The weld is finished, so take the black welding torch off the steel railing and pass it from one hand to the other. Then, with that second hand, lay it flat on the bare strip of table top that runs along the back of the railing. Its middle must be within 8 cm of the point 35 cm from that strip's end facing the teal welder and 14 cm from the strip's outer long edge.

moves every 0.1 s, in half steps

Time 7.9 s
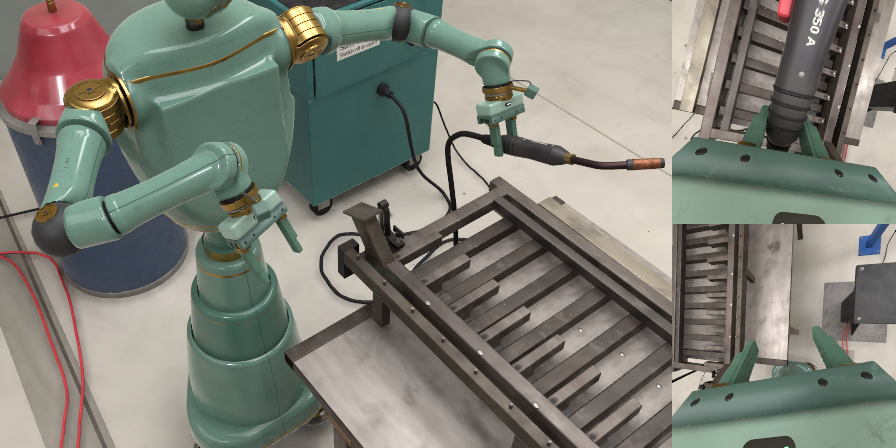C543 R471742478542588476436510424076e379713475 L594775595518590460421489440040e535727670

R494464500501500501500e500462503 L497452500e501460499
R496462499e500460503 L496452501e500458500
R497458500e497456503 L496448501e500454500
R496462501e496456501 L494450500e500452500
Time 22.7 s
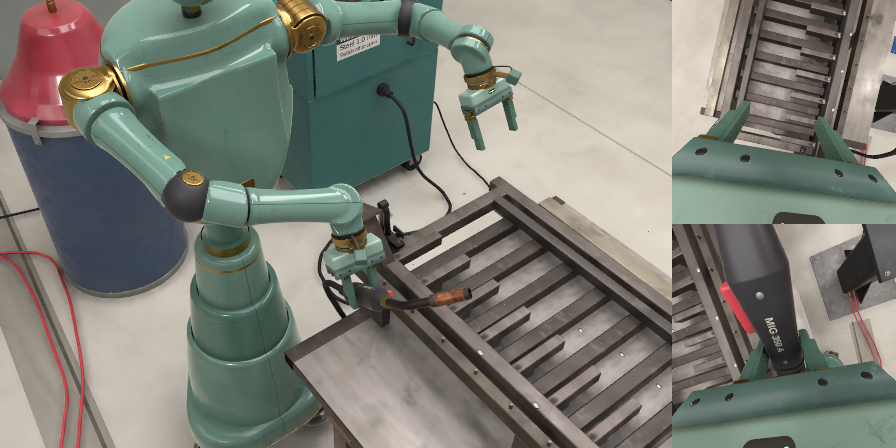C543 R508789495520593468412502453041e430717498 L585756583531590468419507441091e539722664

R501536499e503538497 L497546500e500540500
R500530497e503534494 L499540501e500538500
R500526497e503532494 L497538503e500540500
R500528497e503532494 L496540501e501540499
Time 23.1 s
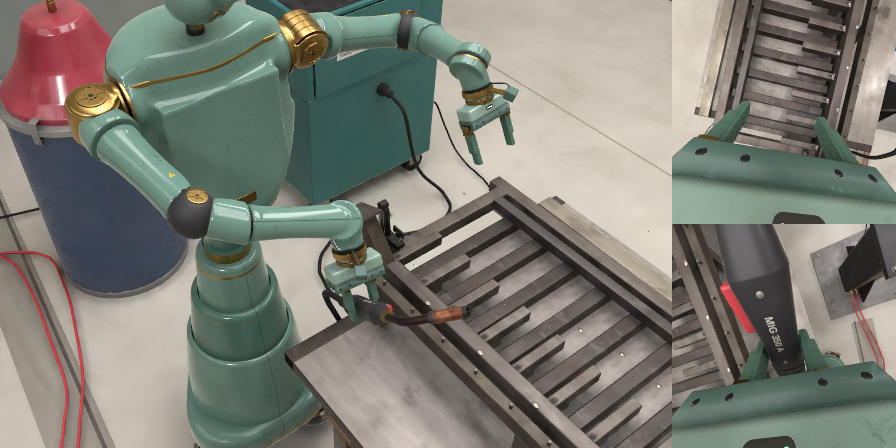C543 R509801495520593468412502453041e430727497 L585768583531590469419507441091e539731664

R500528497e503532494 L497540500e501540499
R500526497e501532493 L499538499e501540499
R501522496e503528492 L499536501e501538499
R501526496e503532492 L497538503501500501500e501542499
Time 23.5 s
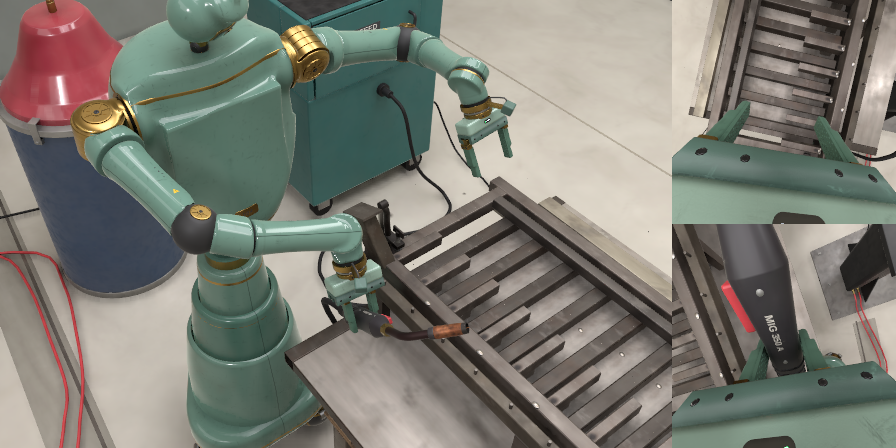C543 R509809495520593468412502453041e430736496 L585776583531590469419507441091e539740664

R500526497e503532492 L497538500e503544497
R500528497e503534492 L499540499e501544499
R501528496e503534492 L497540500e500542500
R500526497e503532492 L497538500e500542500
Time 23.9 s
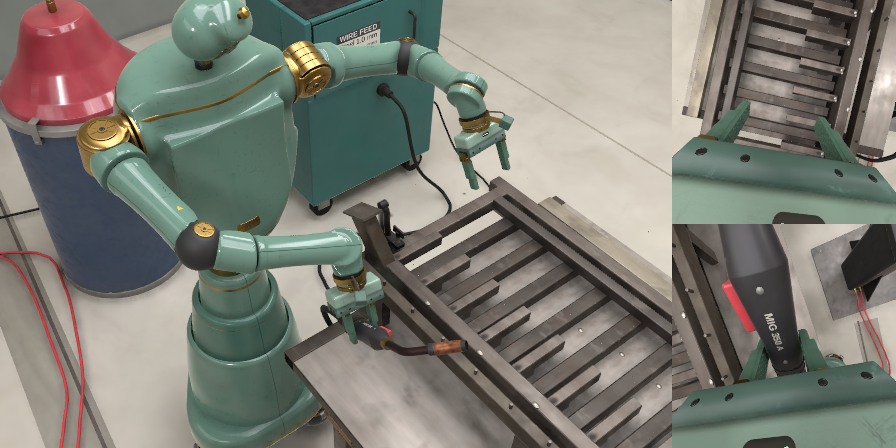C543 R508819495519593468412502453041e431745494 L585786583530590469419507441091e539750664

R501524499e503528492 L499536501e500542500
R503524497e504530490 L499536501e500542500
R503528497e504534490 L497540500e500546500
R500530497499500499500e503536489 L497542500e499548499
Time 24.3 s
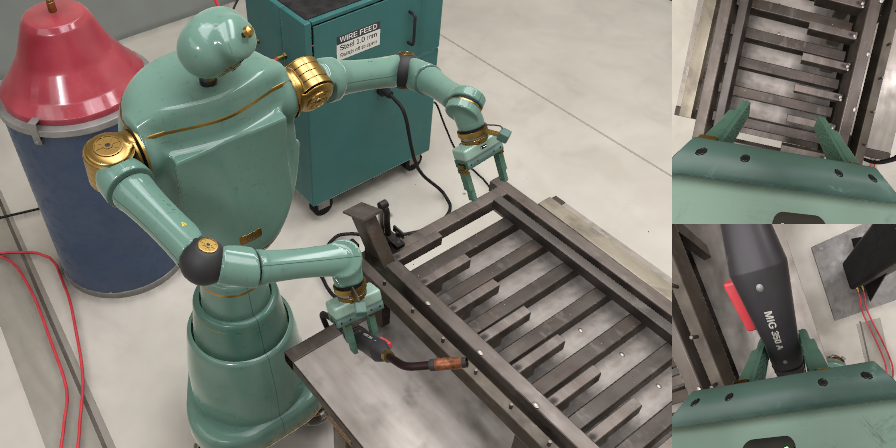C543 R509828495519593468412502453041e432754492 L585795583530590469419507441091e539760664

R500528497e503532489 L497538500e499544499
R501522499e504528490 L499534501e500540500
R501524499e504530490 L499536501e499542499
R503524497e504530490 L499538501e499542499
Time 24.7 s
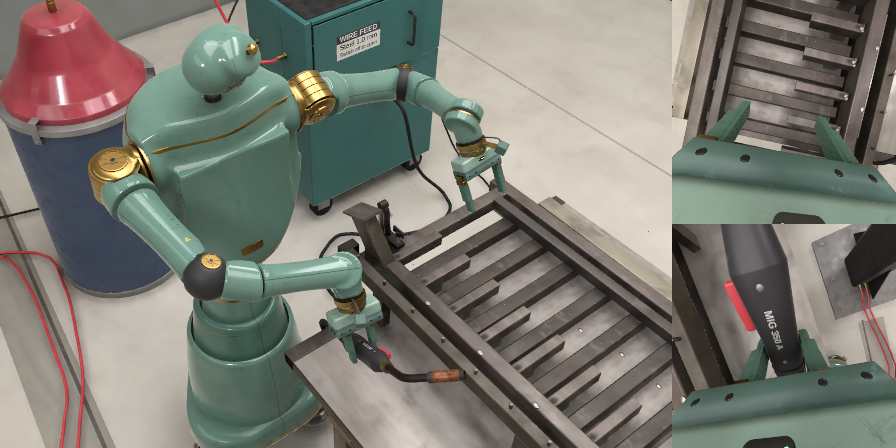C543 R508837495519593468412502453041e432762490 L585803583530590469419507441091e539769663

R503522497e504528487 L497534500e501540499
R501528499e504534487 L497540500e500544497
R500528500e504534487 L499538501e499546499
R501526499e504532487 L499536501e499544499
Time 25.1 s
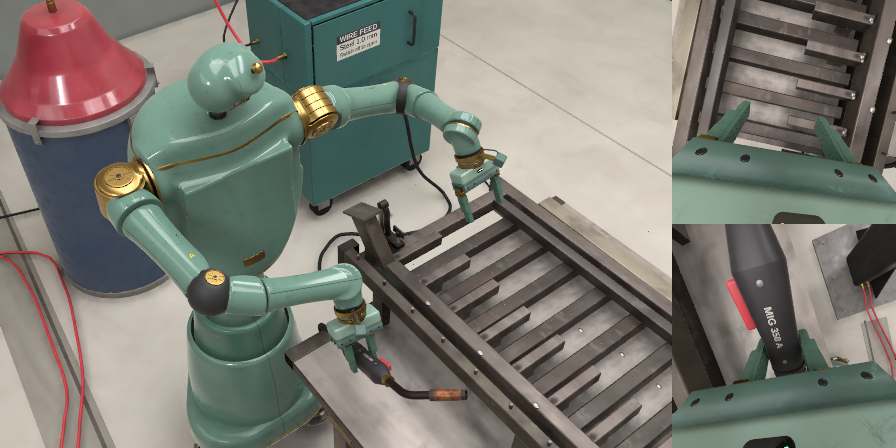C543 R509845495519593468412502453041e433771488 L585812583531590469419507441091e539779663

R501524499e504532487 L499534501e500542497
R500526500e504532487 L497536500e500542497
R500526500e506532486 L497536500e499542499
R500526500e506534486 L499534501e499542499
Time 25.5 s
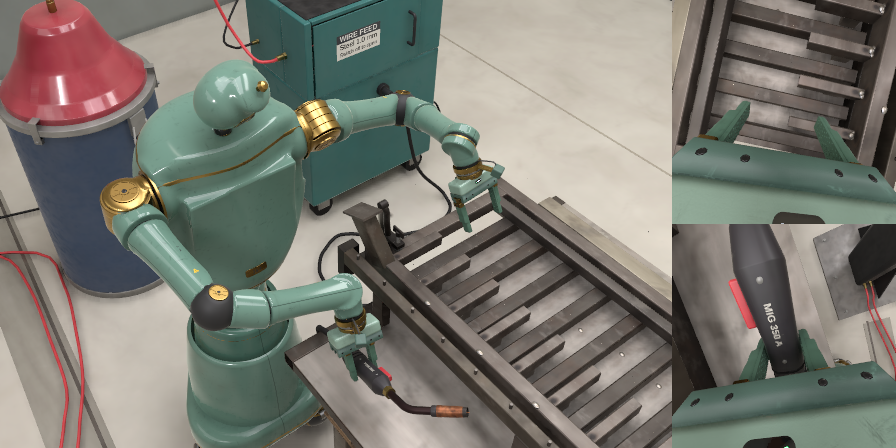C543 R509853495520592467412502453041e434779485 L585820583531590469419507441091e538788662

R499522501e506530486 L499528501e499542499
R499516501e506524486 L499522501e500536497
R499508501e504516490 L499514501e500524500
Re503510494 L499506501e499510501
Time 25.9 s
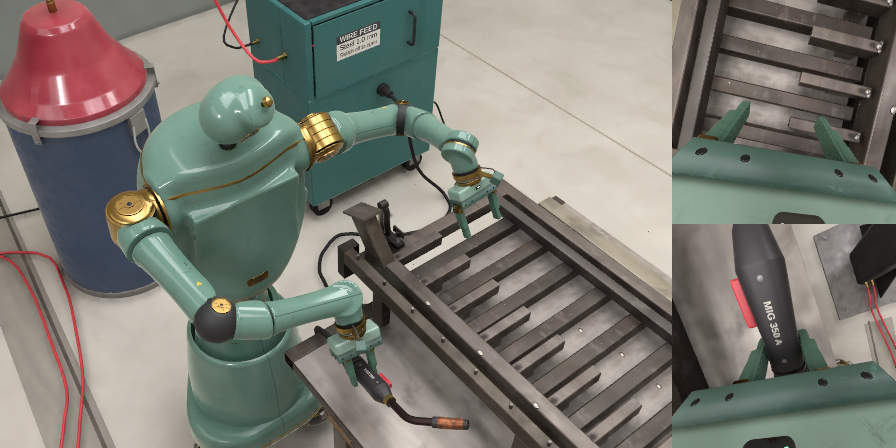C543 R509857495519593468412502453041e435785482 L585825583531590469420507441091e538796662

R499494501496500499500 L497500503499500499500e497502503
R499494501
hold
hold
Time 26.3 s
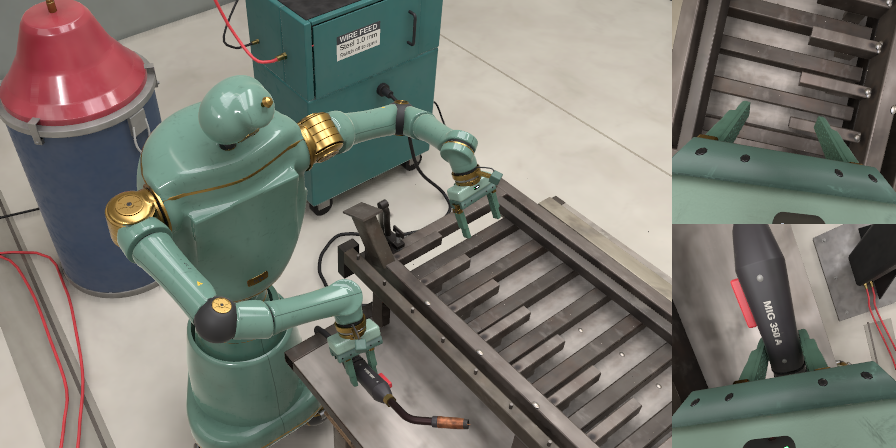C543 R509857495519592466412501453041e435785482 L585824583531590469420507441091e538796662

hold
R511504494
R524518487496498499500e517508517
R533530479e527510524
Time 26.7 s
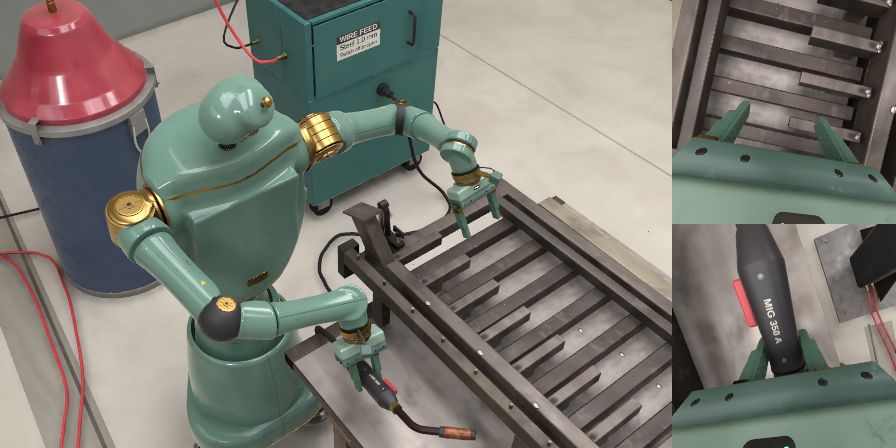C543 R511860493519592466412501452041e437787485 L585824583531590469420507441091e538796662

R537538478496500499500e528520531
R536546482e527536538
R528552492494500497500e522542540
R516548502e515536533
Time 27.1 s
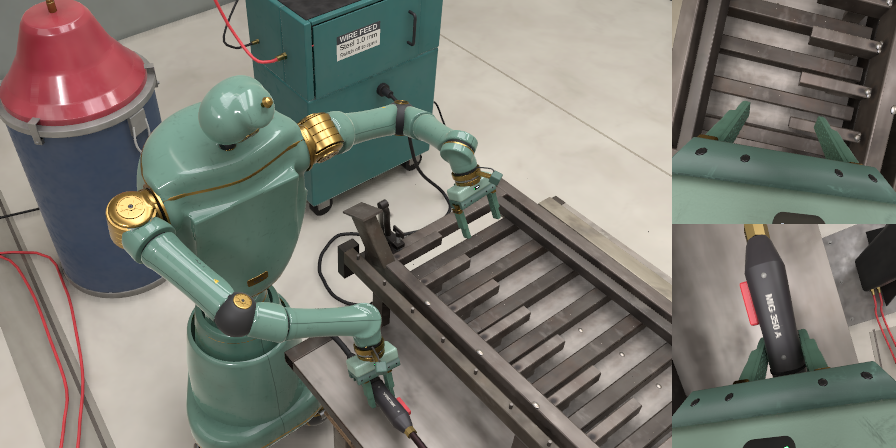C543 R519873490519592464413499451041e443794493 L585825583531590469420507441091e538796662

R504538510e508528523
R497524511e503518511
R496514513e504510507
hold
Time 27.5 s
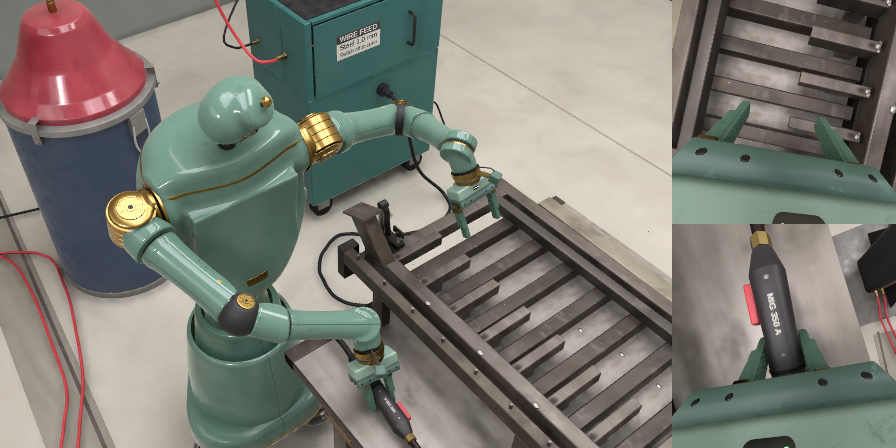C543 R519877491520590463413499451041e444798496 L584824583531590469420507441091e538796662

L500500500
hold
hold
R496512510 L500500500
hold
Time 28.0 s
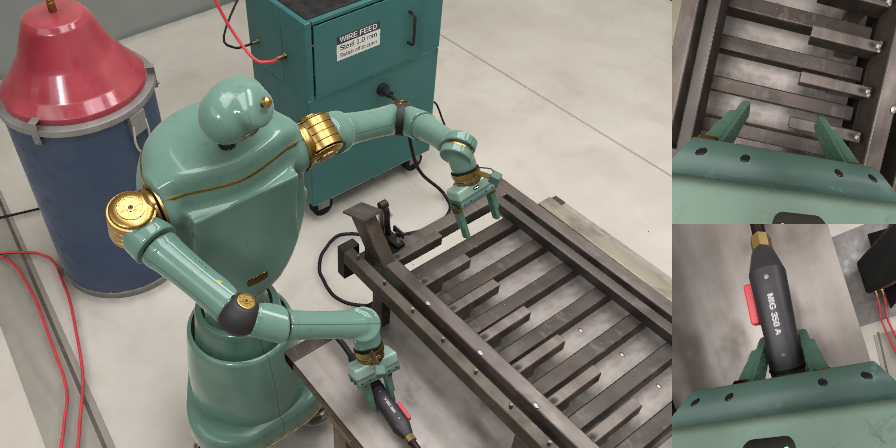C543 R519877491521590462413499451041e444798496 L584825583531590469420507441091e538796662

hold
R497506508
R497506506504502501540 L500498500
R499504504504502501540
R496500504501502501539
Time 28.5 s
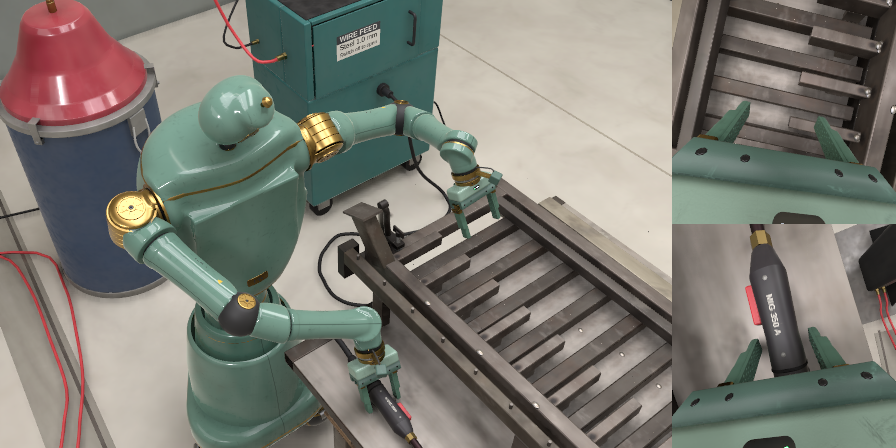C543 R520877492520591464413500451080e444798496 L585825583531590469420507441091e538796662

R490482507
R489460514 L499498499
R488440523
R487424527
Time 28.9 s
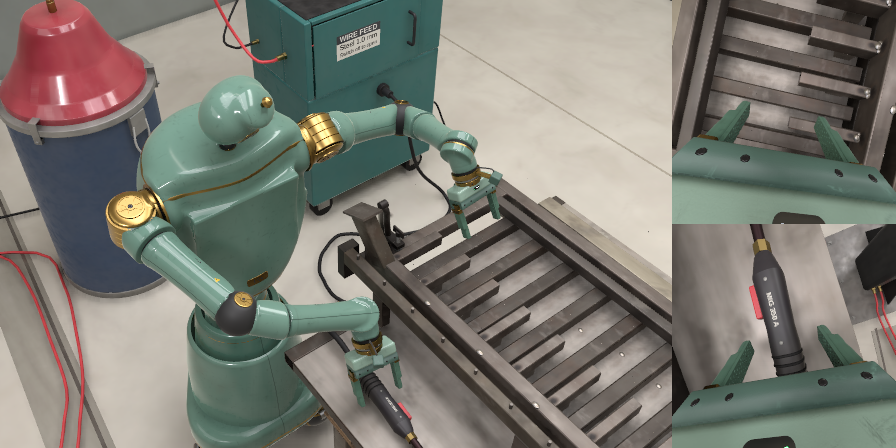C543 R518869494520591463412500452089e443792492 L585825583531590469420507441091e538796662

R486410525
R486402525
R486412522501500501500
R490426518
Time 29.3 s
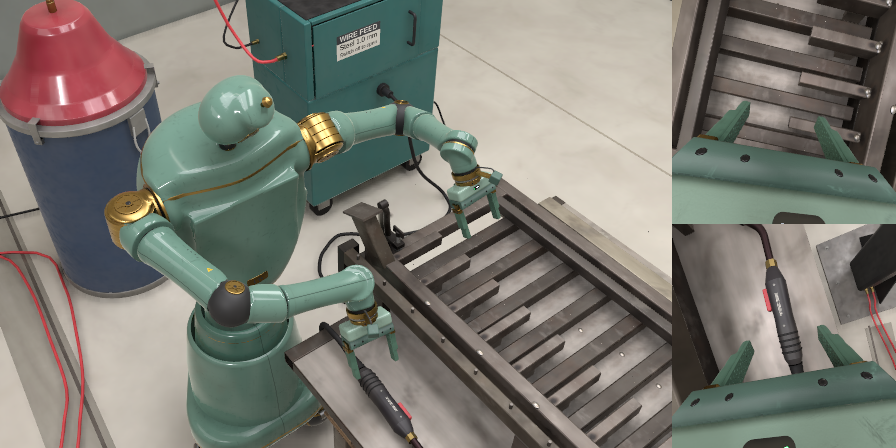C543 R515850499520591463412500452089e442779488 L585825583531590469420507441091e538796662

R493446513
R494464508
R497480506
hold
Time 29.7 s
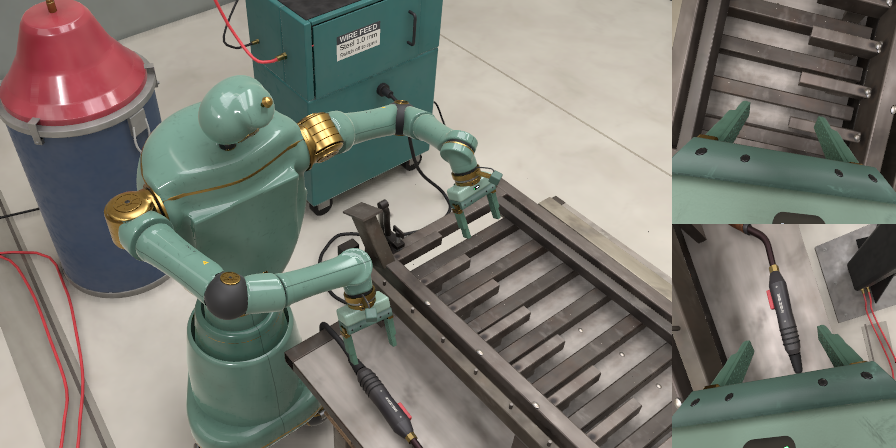C543 R514841501520591464412500452089e442773487 L585825583531590469420507441091e538796662

hold
hold
R487508518503498500490
R476516538506496500480
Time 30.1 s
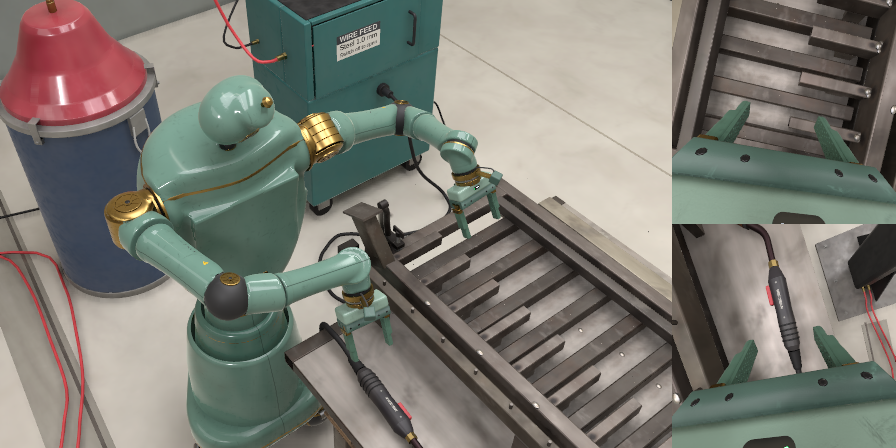C543 R512842504520592465413500451069e441773487 L585825583531590469420507441091e538796662

R464524555508496500500
R456530569511494503490
R451534579511494503500
R450536583513494502490
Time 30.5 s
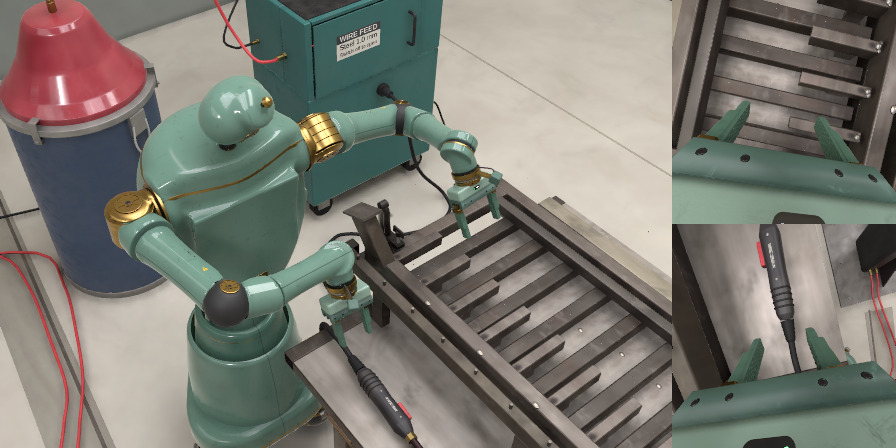C543 R503849520520594473415504448049e440777486 L585825583531590469420507441091e538796662

R447538586514494503500
R447540583514494503500
R451550579513494502500
R457560570513494502500
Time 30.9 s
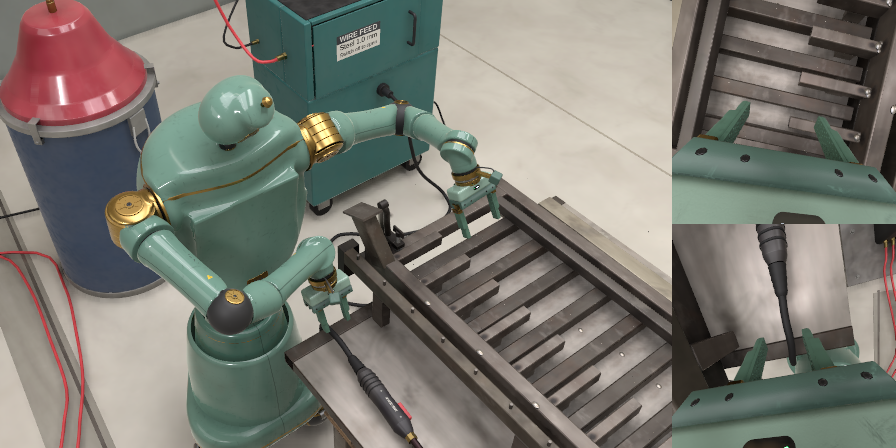C543 R492860537520597484417508444049e441786488 L585825583531590469420507441091e538796662

R470566549508496503500
R481568527504498501500
R490558513503498500500
R494544506
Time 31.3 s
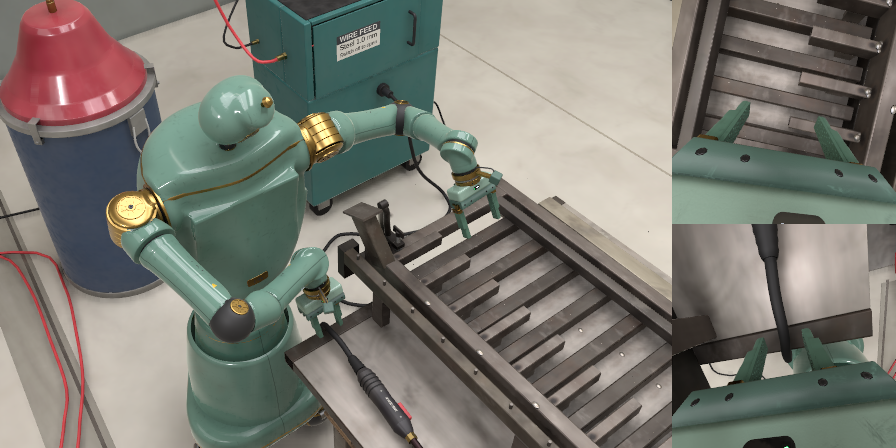C543 R488873543519597487418509443049e440797491 L585825583531590469420507441091e538796662

R489524494
R479506484e489490483
R470498479e490474476
R468498478e485480476
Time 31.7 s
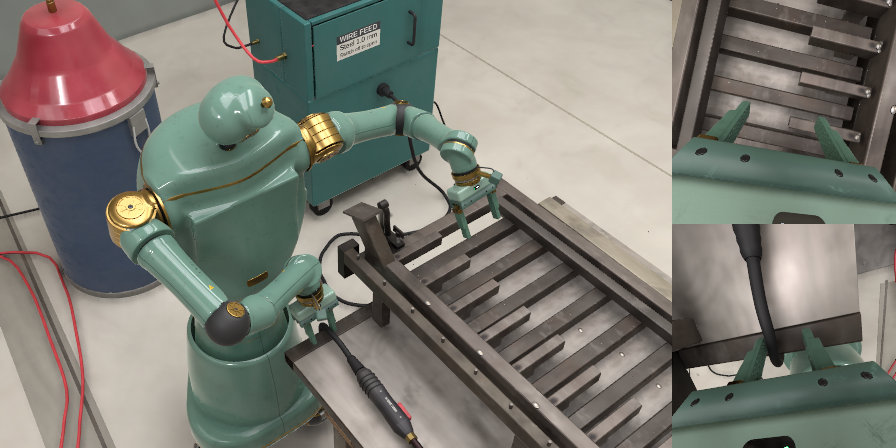C543 R483875540520597488418509443050e438796489 L585825583531590469420507441091e538796662

R466500477e479490476
R468498476
R468498476
R470498479
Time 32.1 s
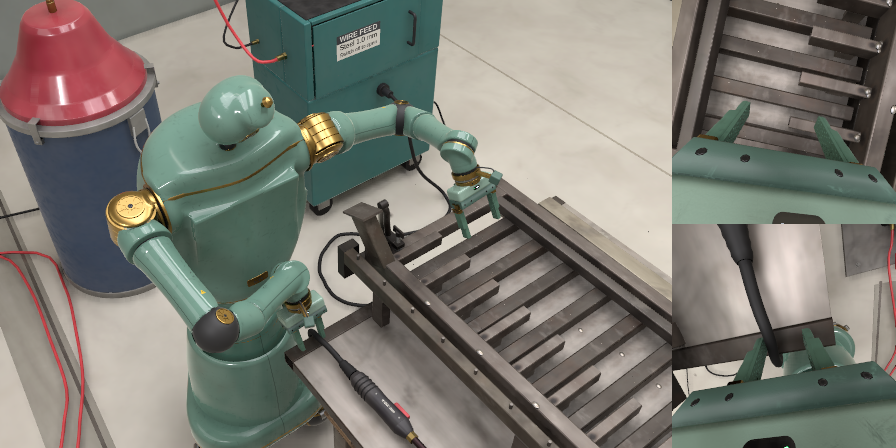C543 R477875535520597488418509443050e433794483 L585825583531590469420507441091e538796662

R478498483
R485498487
R500498500
R515498510
